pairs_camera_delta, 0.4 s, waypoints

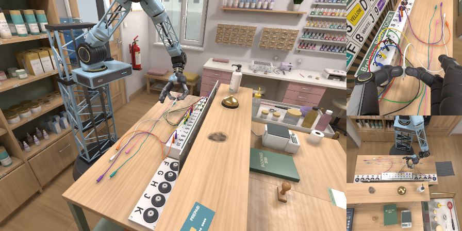R 19 -98 1160, -7 98 -17, -99 -5 13, 4, tips 0 -15 158, 30 95 176, 0 12 160, -30 95 176. Camera 682, 4 -85 -52

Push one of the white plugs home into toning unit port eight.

position x=-31 y=+75 z=-136 rotation rx=-23.3 ry=-13.2 rz=-5.8 grip=-4 thumb thumb_x=+0 thumb_y=+7 thumb_z=-4 index index_x=+0 index_y=+1 index_z=+0 middle middle_x=+0 middle_y=-11 middle_z=-6 ring ring_x=+0 ring_y=+0 ring_z=+0
